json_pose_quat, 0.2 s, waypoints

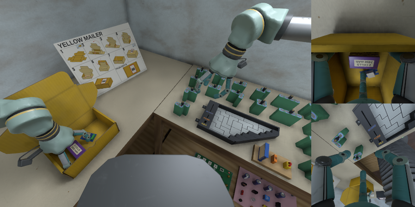R 490 -206 170, 0 20 -98, -98 18 3, 67, tips 0 -42 146, 36 21 147, -36 21 146. L 292 317 25, 0 0 -100, 7 100 0, 108, tips 0 62 147, 53 -31 147, -54 -31 147. Base. Head 0 48. Camera 104 1 517, 67 0 -75, 0 -100 0
{"right": {"position": [0.490, -0.206, 0.170], "rotation": [0.067, -0.635, 0.766, 0.078], "gripper": 0.067, "thumb": [0.000, -0.042, 0.146], "index": [0.036, 0.021, 0.147], "middle": [-0.036, 0.021, 0.146]}, "left": {"position": [0.292, 0.317, 0.025], "rotation": [0.000, -0.036, -0.999, -0.001], "gripper": 0.108, "thumb": [0.000, 0.062, 0.147], "index": [0.053, -0.031, 0.147], "middle": [-0.054, -0.031, 0.147]}, "base": [0.000, 0.000, 0.000], "head": [0.001, 0.839]}

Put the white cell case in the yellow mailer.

{"right": {"rotation": [0.067, -0.635, 0.766, 0.079], "gripper": 0.068, "thumb": [0.000, -0.042, 0.147], "index": [0.037, 0.021, 0.147]}, "left": {"position": [0.295, 0.318, 0.063], "rotation": [0.001, -0.034, -0.999, -0.001], "index": [0.054, -0.030, 0.147]}, "head": [-0.001, 0.838]}
